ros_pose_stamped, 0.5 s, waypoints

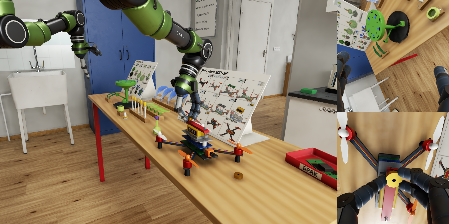R 589 -120 909, 13 -1 -99, 99 1 13, 15, tips 0 -17 145, 12 16 146, -12 16 146. L 481 495 1065, 59 41 -70, -58 -39 -72, 126, tips 0 75 145, 12 -74 147, -12 -74 147. Base. Camera 52 -688 1148, 59 76 -27, 79 -62 -1
right_pose: {position: {x: 0.5890, y: -0.1200, z: 0.9087}, orientation: {x: 0.703, y: 0.709, z: 0.044, w: 0.050}}
right_gripper: {position: 0.0152}
right_thumb: {thumb_x: 0.0000, thumb_y: -0.0167, thumb_z: 0.1446}
right_index: {index_x: 0.0115, index_y: 0.0156, index_z: 0.1458}
right_middle: {middle_x: -0.0115, middle_y: 0.0156, middle_z: 0.1457}
left_pose: {position: {x: 0.4811, y: 0.4946, z: 1.0648}, orientation: {x: -0.815, y: 0.430, z: -0.180, w: 0.345}}
left_gripper: {position: 0.1261}
left_thumb: {thumb_x: 0.0000, thumb_y: 0.0752, thumb_z: 0.1454}
left_index: {index_x: 0.0115, index_y: -0.0741, index_z: 0.1465}
left_middle: {middle_x: -0.0115, middle_y: -0.0741, middle_z: 0.1465}
base: {forward: 0.0000, left: 0.0000, turn_left: 0.000}

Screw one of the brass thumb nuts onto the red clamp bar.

right_pose: {position: {x: 0.5903, y: -0.1186, z: 0.9086}, orientation: {x: 0.996, y: 0.093, z: 0.002, w: 0.016}}
right_gripper: {position: 0.0004}
right_thumb: {thumb_x: 0.0000, thumb_y: -0.0070, thumb_z: 0.1414}
right_index: {index_x: 0.0115, index_y: 0.0090, index_z: 0.1435}
right_middle: {middle_x: -0.0115, middle_y: 0.0093, middle_z: 0.1434}
left_pose: {position: {x: 0.4816, y: 0.4938, z: 1.0650}, orientation: {x: -0.815, y: 0.430, z: -0.179, w: 0.345}}
base: {forward: 0.0005, left: -0.0001, turn_left: 0.000}
